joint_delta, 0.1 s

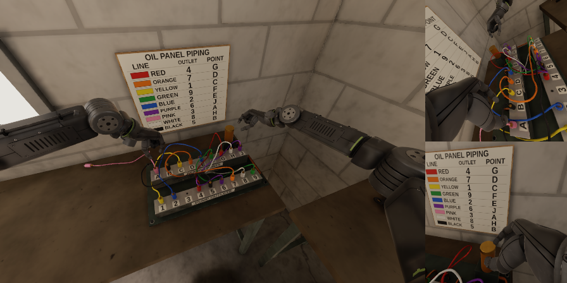R joints 81 42 -87 72 122 -28 4, 673 -122 177, 0 69 -73, 96 21 20, 16, tips 13 19 104, 13 59 105, 5 36 63, -8 33 56, -18 33 50. L joints 96 62 -95 112 87 -58 15, 505 198 180, -10 3 -99, -79 61 10, 17, tips 13 -19 105, 13 -60 105, 6 -36 62, -8 -34 55, -18 -32 50. Torso joints 740. Base. Head 0 42. Camera 138 0 567, 74 0 -67, 0 -100 0

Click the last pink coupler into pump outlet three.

R400410631374567492322501t500500500i500500500m500500499r500500500l500501501 L479497517460575520606499t500500500i500500500m500500500r500500499l500500499 B500500500
